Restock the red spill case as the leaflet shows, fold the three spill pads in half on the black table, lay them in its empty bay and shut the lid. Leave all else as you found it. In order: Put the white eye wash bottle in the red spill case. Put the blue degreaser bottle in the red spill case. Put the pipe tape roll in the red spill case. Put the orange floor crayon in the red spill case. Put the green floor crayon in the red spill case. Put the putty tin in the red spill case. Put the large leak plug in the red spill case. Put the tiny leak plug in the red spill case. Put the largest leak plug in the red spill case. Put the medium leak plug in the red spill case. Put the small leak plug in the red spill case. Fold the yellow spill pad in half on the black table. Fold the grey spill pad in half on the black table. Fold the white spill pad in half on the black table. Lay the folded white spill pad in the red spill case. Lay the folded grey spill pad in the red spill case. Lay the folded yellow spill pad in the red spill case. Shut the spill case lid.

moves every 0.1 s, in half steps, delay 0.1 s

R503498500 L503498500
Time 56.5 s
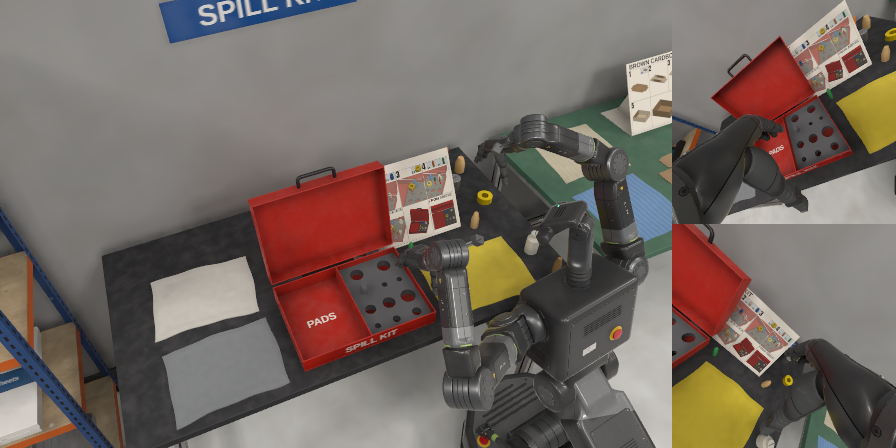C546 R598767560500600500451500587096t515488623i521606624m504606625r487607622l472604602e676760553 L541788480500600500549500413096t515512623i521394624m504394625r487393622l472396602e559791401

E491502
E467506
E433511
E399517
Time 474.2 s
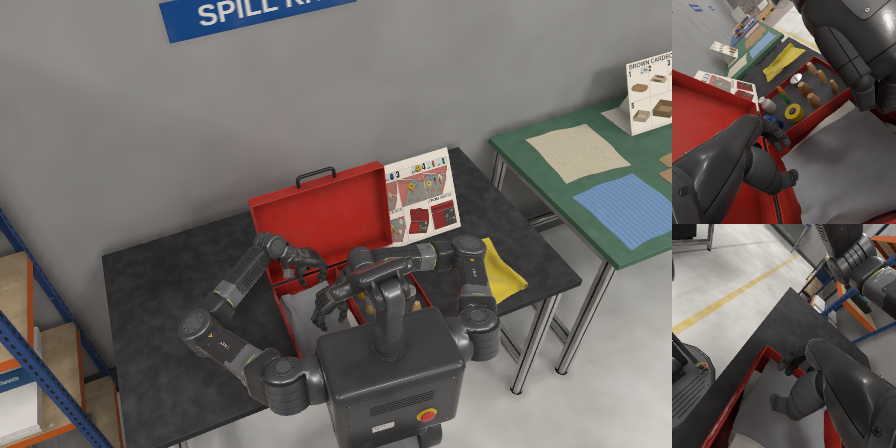C546 R484835480500600500407500462036t515521624i524572625m506572625r490540566l478539560e581798506 L468835519500600500407500462035t515478625i524428625m506428625r490460566l478461559e404797449

B506435501
B506433501
B506432500
B506429500
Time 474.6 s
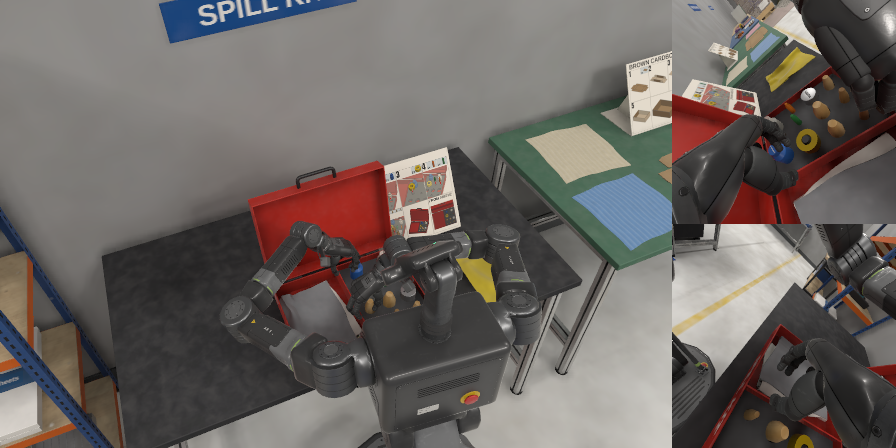C546 R514835491500600500407500462036t515521624i524572625m506572625r490540566l478539560e607798515 L498834530500600500407500462035t515478625i524428625m506428625r490460566l478461559e429797458

B507427501
B507427501
B507427500
B506426500
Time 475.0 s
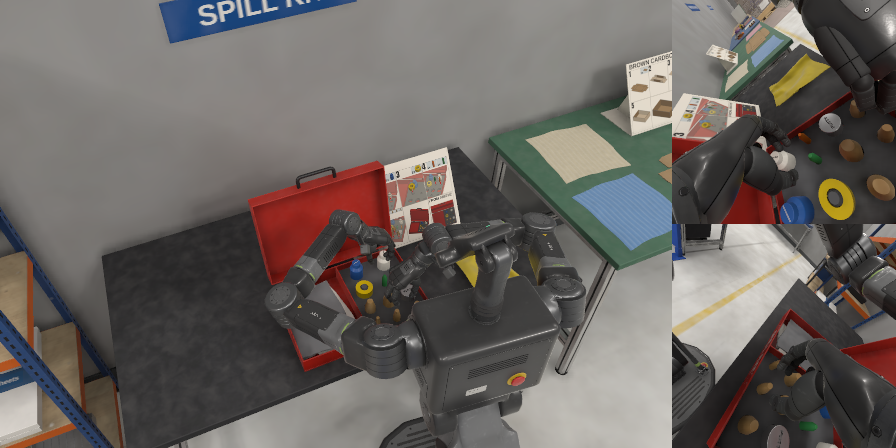C546 R542835502500600500408500462036t515521624i524572625m506572625r490540566l478539560e635798526 L527835541500600499407500462035t515478625i524428625m506428625r490460566l478461559e458797469

B506428501
B506431501
B506434501
B506436500
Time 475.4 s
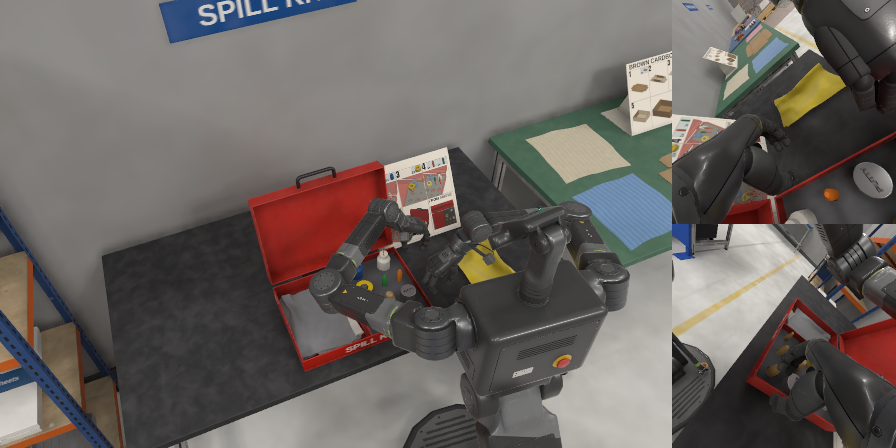C546 R566835510500600500408500462036t515521624i524572625m506572625r490540566l478539560e663798537 L551834549500600499408500462035t515478625i524428625m506428625r490460566l478461559e486797479

B506440500
R499498497 B505444500
B505448501
B504454501
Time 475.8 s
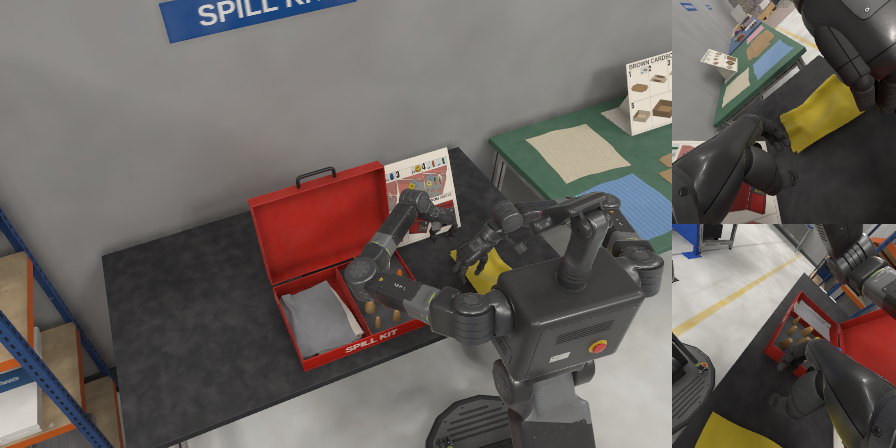C546 R591835520500600500408500462036t515521624i524572625m506572625r490540566l478539560e685798545 L575834559500600499408500462035t515478625i524428625m506428625r490460566l478461559e508797487

B504460500
B503466500
R495498496501500498500 B503471500
B502478500
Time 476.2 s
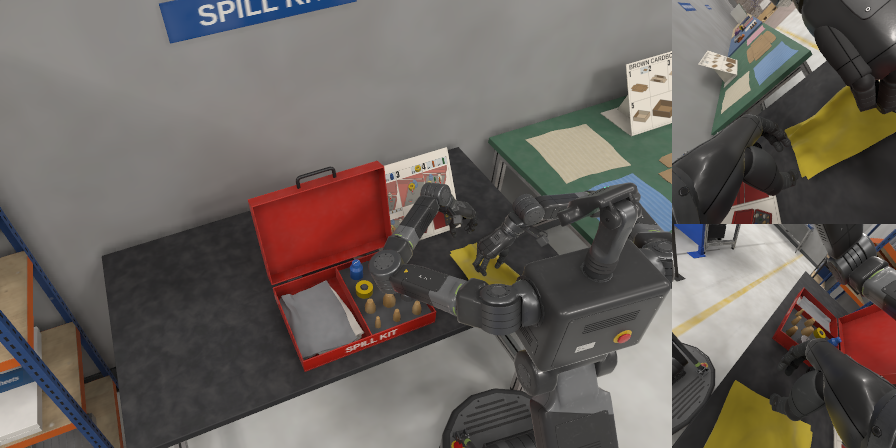C546 R603835524500600500408500462036t515521624i524572625m506572625r490540566l478539560e699798551 L587835563500600499408500462035t515478625i524428625m506428625r490460566l478461559e522797492

R499498497 B501485500
B501491500
hold
hold
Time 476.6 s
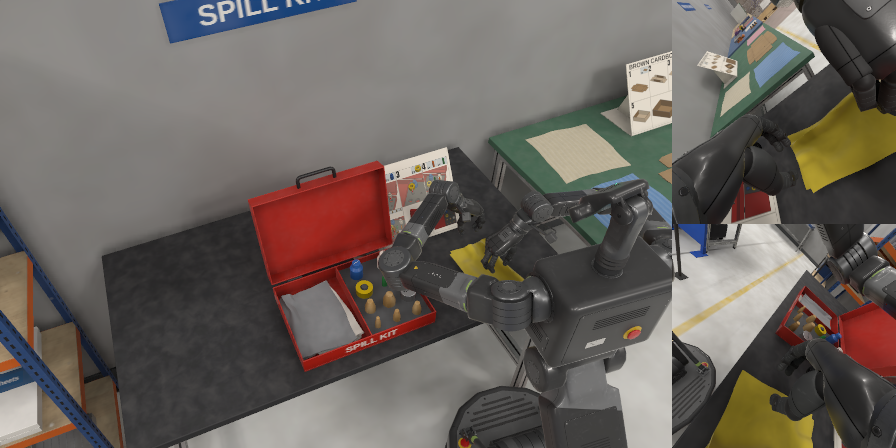C546 R607835526500600500408500462036t515521624i524572625m506572625r490540566l478539560e703797553 L591834565500600499408500462035t515478625i524428625m506428625r490460566l478461559e526797494

hold
hold
R503498499
hold
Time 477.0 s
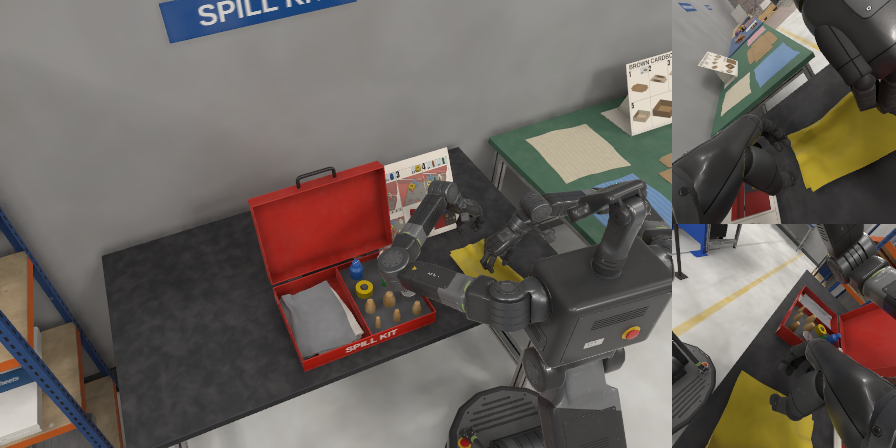C546 R606835526500600500408500462036t515521624i524572625m506572625r490540566l478539560e703797552 L590835565500600499408500462035t515478625i524428625m506428625r490460566l478461559e526797494

hold
hold
R506504501t500498500i500503500m500502500 L506502501t500502500i500498500m500498500
R514510504t500497500i500504500m500503500 L514508504t500506500i500494500m500494500
R523518506499500502500 L523518508499500502500
